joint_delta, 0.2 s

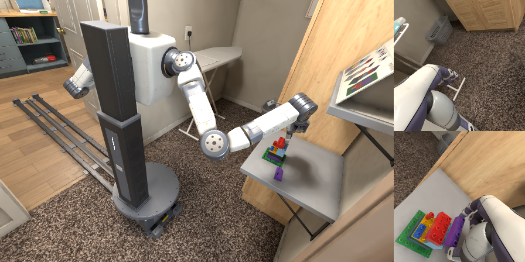R joints -47 43 82 102 78 -83 -36, 217 -684 139, -1 -13 -99, 100 -6 0, 38, tips 15 11 124, 14 83 125, 6 45 63, -10 42 56, -22 42 51. L joints -31 33 22 134 59 -74 -31, 320 300 -10, 0 0 -100, -77 64 0, 96, tips 15 12 123, 21 -106 124, 4 -106 125, -13 -107 122, -28 -104 102. Torso joints 639. Camera -552 -631 610, 71 37 -60, 53 -85 10

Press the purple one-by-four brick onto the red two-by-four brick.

R507502485488492515492485t502529494i503470494m500500500r500500501l500500500 L500500501500500500499500
